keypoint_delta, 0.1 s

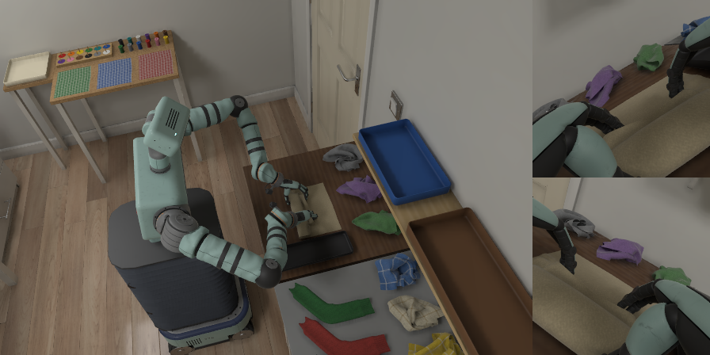R 20 1480 1009, 5 93 36, 96 -14 23, 62, tips 12 2 105, 18 77 105, 3 77 105. L -2 1481 1110, 21 93 -30, -96 15 -22, 62, tips 13 -2 104, 18 -76 105, 3 -76 105. Base. Camera 2262, -7 76 64, 100 9 0

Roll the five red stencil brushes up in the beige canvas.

R486499497522505505527484506t500500500i500500500m500500500 L487499496520505505526484505t500500500i500500500m500500500 B500500500
